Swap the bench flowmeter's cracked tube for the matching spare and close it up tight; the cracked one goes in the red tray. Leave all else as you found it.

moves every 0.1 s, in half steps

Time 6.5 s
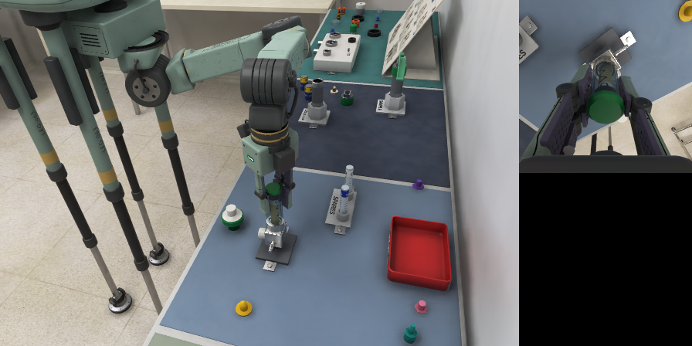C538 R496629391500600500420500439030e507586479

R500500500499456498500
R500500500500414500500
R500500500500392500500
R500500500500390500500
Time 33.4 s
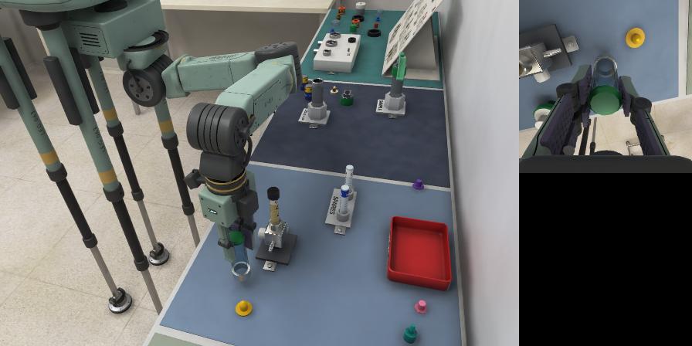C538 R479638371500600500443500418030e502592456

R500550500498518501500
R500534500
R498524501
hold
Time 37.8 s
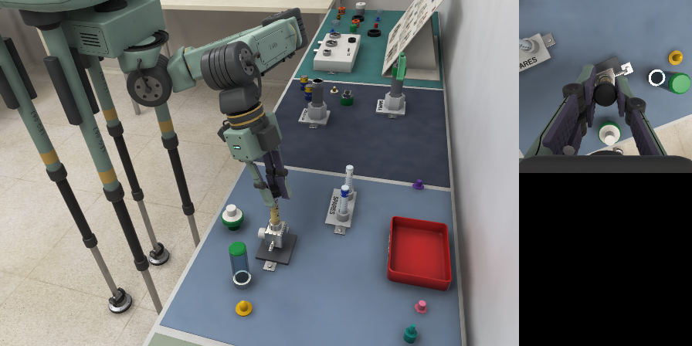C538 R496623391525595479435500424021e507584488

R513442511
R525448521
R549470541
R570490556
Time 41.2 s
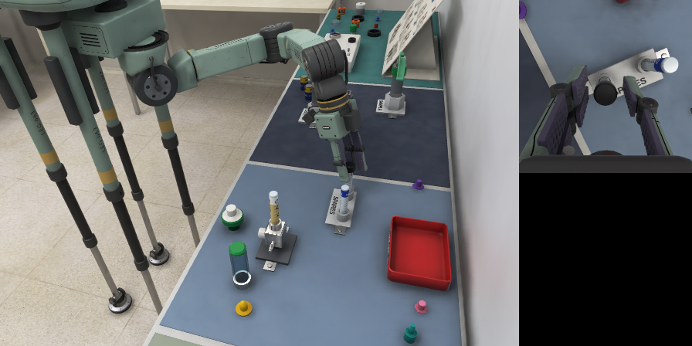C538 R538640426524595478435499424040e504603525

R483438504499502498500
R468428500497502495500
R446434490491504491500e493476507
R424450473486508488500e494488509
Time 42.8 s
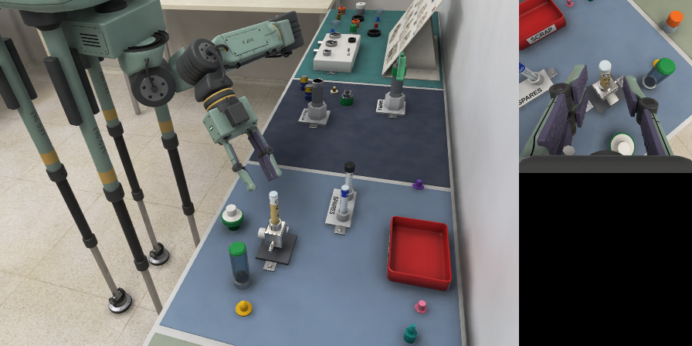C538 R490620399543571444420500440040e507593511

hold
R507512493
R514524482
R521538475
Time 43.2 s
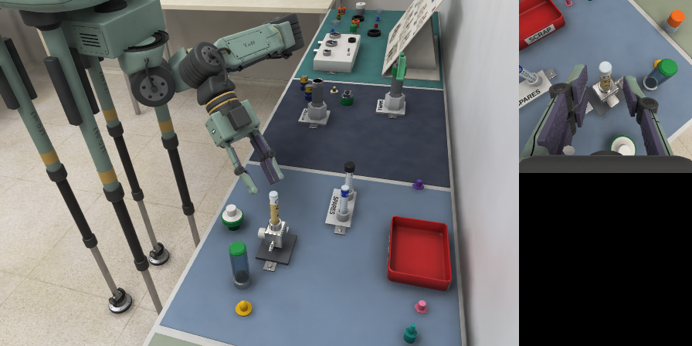C538 R492622397543571444420500440040e507594510

R520540473
R518536477
R513524483500498500471
R506512491
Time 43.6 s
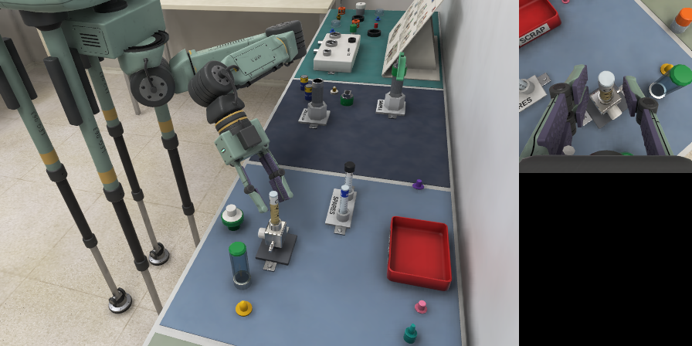C538 R495629393543571444420500439038e508598507

R502504496
hold
hold
hold
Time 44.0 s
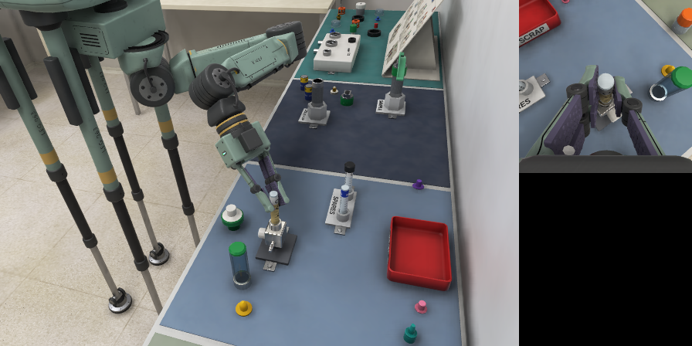C538 R495630392543571444421500439015e508598507

R500474500
R500448500500500500495
R507434500498498504500
R516444498497492507500e499484498
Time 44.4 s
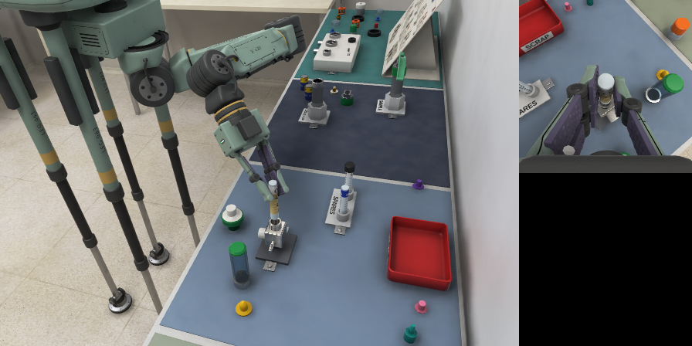C538 R496621392542571444421499439015e508593507

R535466497495484513500
R546488496494476519500
R556500497493472525500
R558500495491470526500
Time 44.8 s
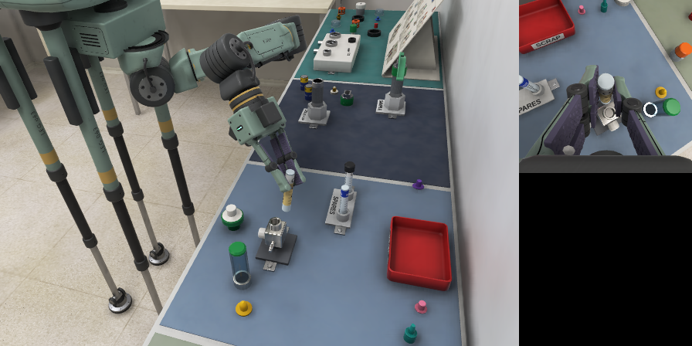C538 R503617391542574447430489430015e508594506

R560502494491470526500
R558502495491470526500
R558502495491470526500
R558500495491470526500
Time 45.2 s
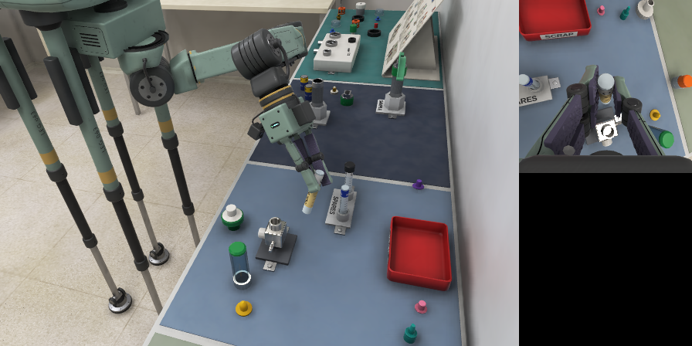C538 R517617390537579451453471417015e509597505

R558500495493472525500e504516482
R558502495493472525500
R559504497491470526500
R559506497491470526500
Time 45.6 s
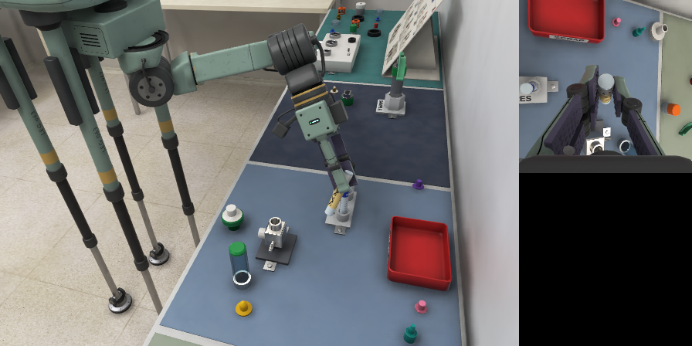C538 R529618389532583454477460411015e510600502

R558508498491470526500
R556512497491470526500
R555514498491470526500
R556514497493470525500
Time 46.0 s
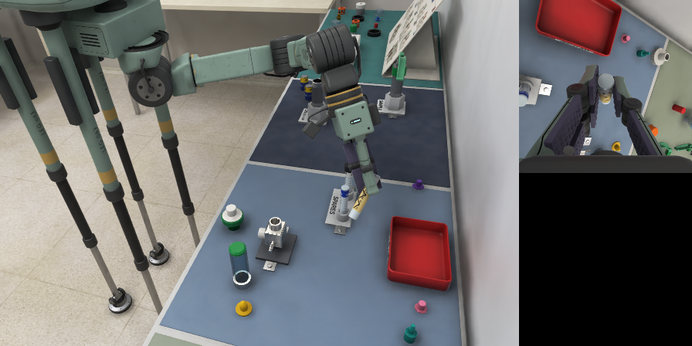C538 R539620389526586455502453412015e510603498

R555516498493470525500
R555518498493470525500
R555518498491470526500
R555520498491470526500
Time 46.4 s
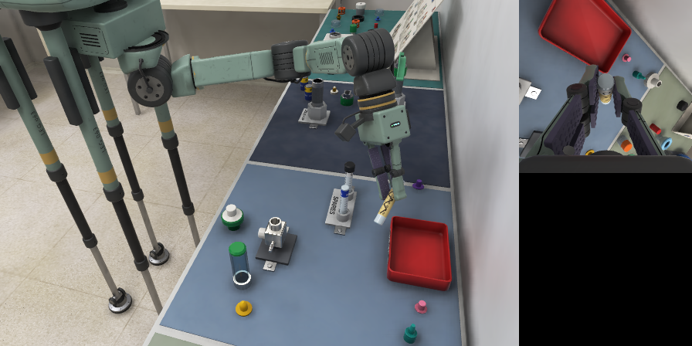C538 R552624388518588456532452418015e511605493

R552526497491470526500
R549534497491470526500
R543550494491470526500
R536566492493472525500
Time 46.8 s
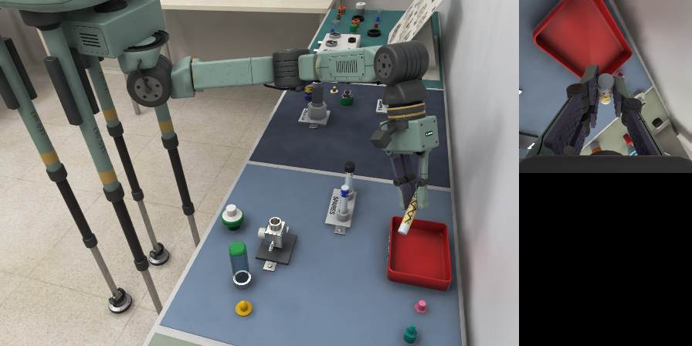C538 R562631388511588453557456431015e511608488

R523568491494476519500
R514558492495482513500
R508532497497490507500
R503512500500496503500
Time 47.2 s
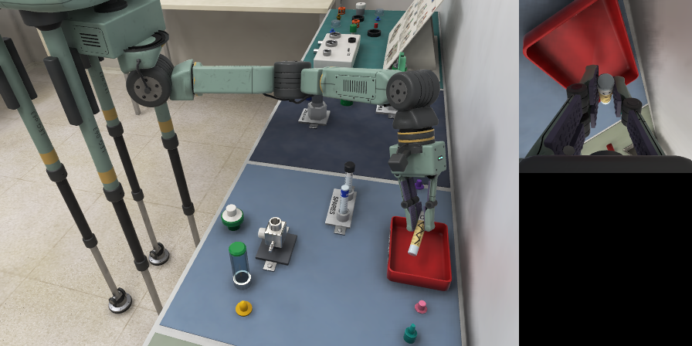C538 R566642386507587452570461441015e511614486

R500500500
hold
R500502500
R500516500
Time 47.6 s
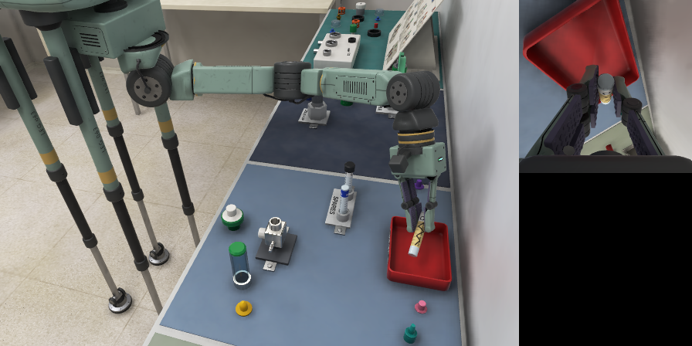C538 R566643386508587452571461441015e511614486

R500530500e498524501
R500538500
R499536498
R500528500
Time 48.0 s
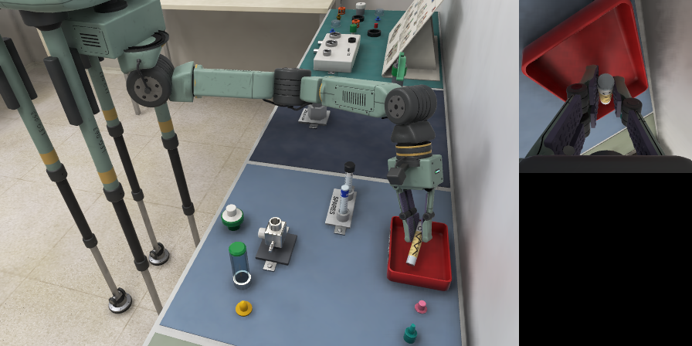C538 R566650386508587452571461441015e510619487

R500522500
R500514500
hold
hold
hold
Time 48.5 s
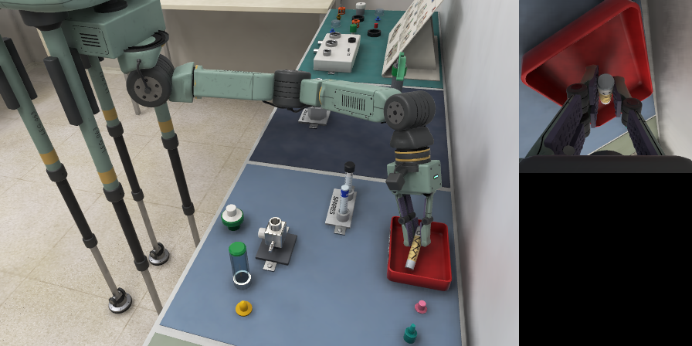C538 R566652386508587452571461441015e510620487

R500500500500500500515
hold
hold
hold
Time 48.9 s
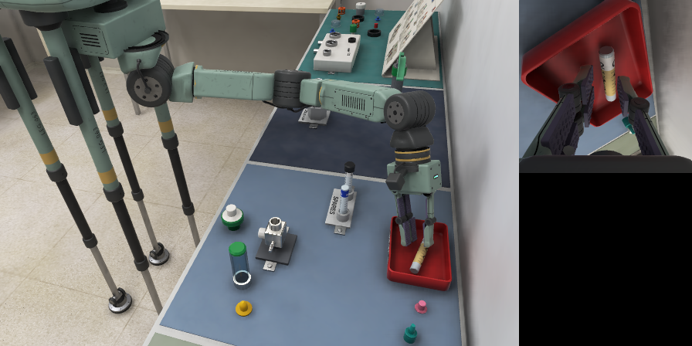C538 R566652386508587452571461441030e510620487

hold
hold
R500486500
R500460500
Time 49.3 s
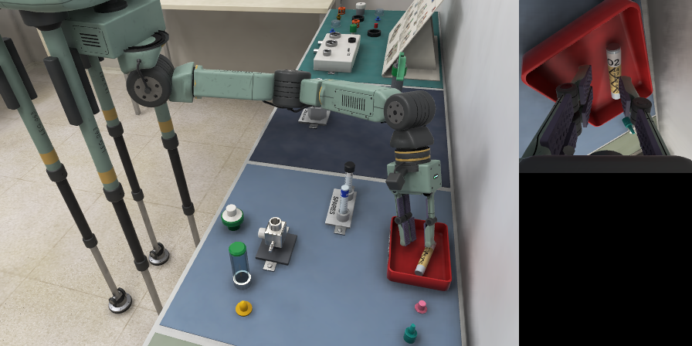C538 R566652386508587452571461441030e510620487

R498428504502504499512
R491404511502510496500
R485398520505518494500
R479404530509526489500
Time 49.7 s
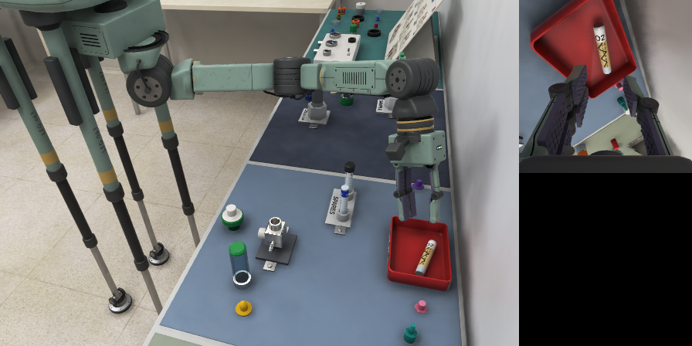C538 R564634388507588453565460435042e511610487

R476428535511532485500
R473458539513534483500
R472480540514536485500
R473490539512536486500
